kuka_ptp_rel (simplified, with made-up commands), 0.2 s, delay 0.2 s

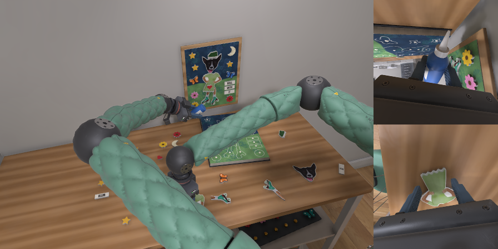R joints 94 -2 -100 99 -89 80 -12, 565 310 30, 0 0 -100, 92 39 0, 67. L joints 105 33 -129 75 -1 41 67, 974 120 87, 15 -83 -54, 95 -3 30, 37. Torso joints 558. Base. Camera 5 417 835, 76 -19 -63, -29 -96 -7

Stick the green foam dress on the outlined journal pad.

R: PTP_REL {A1 -0.03, A2 0.00, A3 -0.03, A4 0.03, A5 -0.05, A6 -0.02, A7 0.03}
L: GRIP(32.3)
